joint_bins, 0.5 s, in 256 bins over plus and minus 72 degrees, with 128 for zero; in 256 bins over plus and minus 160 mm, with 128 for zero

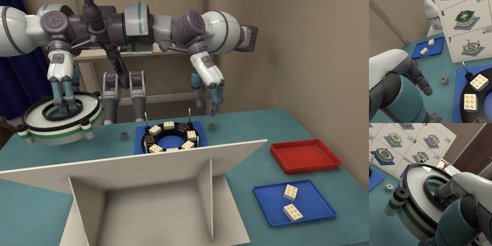R joints 136 36 -88 136 -123 93 -86, 600 9 138, 15 1 -99, 99 7 15, 48, tips 21 24 153, 34 92 155, 9 92 154. L joints 91 80 -42 129 58 -97 76, 620 439 119, 1 0 -100, -81 -58 -1, 24, tips 22 -27 154, 23 -89 155, 8 -54 93. Torso joints 309. Base. Camera 1206 333 482, -81 5 -59, 7 100 -2

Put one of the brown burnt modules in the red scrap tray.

128 128 128 128 128 128 128 70 128 128 128 128 128 128 128 128 128 136 111 110 135 118 103 165 52 128 128 128 128 128 128 128 128 128 126 128 128 128
